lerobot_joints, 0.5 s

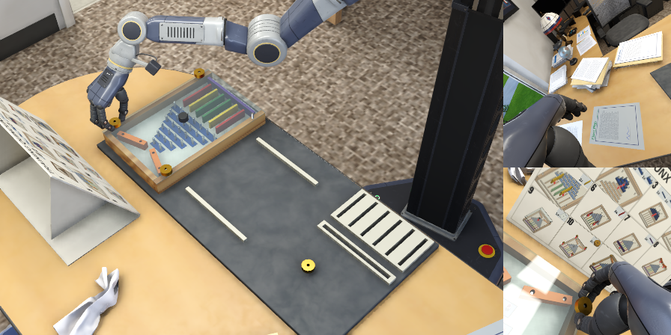R joints 58 51 -3 43 28 -68 -48, 478 -656 71, 0 0 -100, 98 -22 -1, 20, tips 15 29 124, 24 63 125, 7 65 125, -10 40 63, -21 39 56. L joints 74 82 -32 115 83 -115 29, 370 333 414, 0 0 -100, -100 0 0, 96, tips 15 12 123, 21 -106 124, 4 -106 125, -13 -107 122, -28 -104 102. Torso joints 554. Base. Camera 1179 297 1189, -52 -40 -76, -58 82 -4
{"right_j1.pos": 58.0, "right_j2.pos": 51.5, "right_j3.pos": -2.5, "right_j4.pos": 42.8, "right_j5.pos": 28.4, "right_j6.pos": -68.1, "right_j7.pos": -47.6, "right_grip.pos": 21, "right_thumb_x.pos": 15.1, "right_thumb_y.pos": 28.8, "right_thumb_z.pos": 124.1, "right_index_x.pos": 23.8, "right_index_y.pos": 63.1, "right_index_z.pos": 125.3, "right_middle_x.pos": 6.6, "right_middle_y.pos": 64.6, "right_middle_z.pos": 125.2, "right_ring_x.pos": -9.6, "right_ring_y.pos": 40.1, "right_ring_z.pos": 62.6, "right_little_x.pos": -20.6, "right_little_y.pos": 39.2, "right_little_z.pos": 56.0, "left_j1.pos": 73.8, "left_j2.pos": 81.8, "left_j3.pos": -32.1, "left_j4.pos": 115.1, "left_j5.pos": 83.2, "left_j6.pos": -115.4, "left_j7.pos": 28.8, "left_grip.pos": 100, "left_thumb_x.pos": 15.0, "left_thumb_y.pos": 12.0, "left_thumb_z.pos": 123.1, "left_index_x.pos": 21.1, "left_index_y.pos": -105.6, "left_index_z.pos": 124.2, "left_middle_x.pos": 4.0, "left_middle_y.pos": -106.2, "left_middle_z.pos": 125.3, "left_ring_x.pos": -12.5, "left_ring_y.pos": -106.9, "left_ring_z.pos": 121.5, "left_little_x.pos": -28.1, "left_little_y.pos": -104.4, "left_little_z.pos": 102.2, "t1.pos": 554.2, "forward.pos": 0.0, "left.pos": 0.0, "turn_left.pos": 0.0}

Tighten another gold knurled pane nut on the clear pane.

{"right_j1.pos": 46.3, "right_j2.pos": 44.1, "right_j3.pos": -2.1, "right_j4.pos": 55.2, "right_j5.pos": -14.2, "right_j6.pos": -65.9, "right_j7.pos": 26.8, "right_grip.pos": 4, "right_thumb_x.pos": 16.2, "right_thumb_y.pos": 45.0, "right_thumb_z.pos": 119.0, "right_index_x.pos": 22.8, "right_index_y.pos": 56.0, "right_index_z.pos": 123.2, "right_middle_x.pos": 5.6, "right_middle_y.pos": 56.5, "right_middle_z.pos": 122.1, "right_ring_x.pos": -9.5, "right_ring_y.pos": 41.0, "right_ring_z.pos": 56.9, "right_little_x.pos": -20.9, "right_little_y.pos": 40.3, "right_little_z.pos": 52.1, "left_j1.pos": 73.7, "left_j2.pos": 81.8, "left_j3.pos": -32.2, "left_j4.pos": 115.1, "left_j5.pos": 83.2, "left_j6.pos": -115.4, "left_j7.pos": 28.8, "left_grip.pos": 100, "left_thumb_x.pos": 15.0, "left_thumb_y.pos": 12.0, "left_thumb_z.pos": 123.1, "left_index_x.pos": 21.1, "left_index_y.pos": -105.6, "left_index_z.pos": 124.2, "left_middle_x.pos": 4.0, "left_middle_y.pos": -106.2, "left_middle_z.pos": 125.3, "left_ring_x.pos": -12.5, "left_ring_y.pos": -106.9, "left_ring_z.pos": 121.5, "left_little_x.pos": -28.1, "left_little_y.pos": -104.4, "left_little_z.pos": 102.2, "t1.pos": 554.2, "forward.pos": 0.0, "left.pos": 0.0, "turn_left.pos": 0.0}
